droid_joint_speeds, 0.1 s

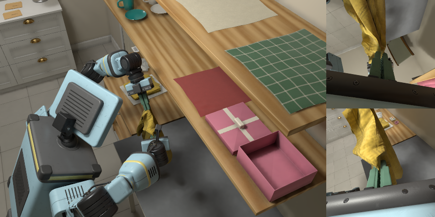R joints 19 145 22 114 24 39 98, 468 -116 385, 25 82 -51, 96 -27 3, 3. L joints 153 18 -76 72 127 -86 125, 483 -18 479, 6 -59 -81, 82 -43 37, 3. Torso joints 364. Base. Camera 157 -948 1449, 28 65 -71, 91 -42 -2

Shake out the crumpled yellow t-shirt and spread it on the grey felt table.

[-0.10, 0.05, 0.21, -0.42, -0.59, 0.46, 0.51, 1.00, -0.02, 0.08, -0.07, 0.03, 0.09, 0.01, 0.38, 0.97, 0.005, 0.000, 0.000, 0.00]
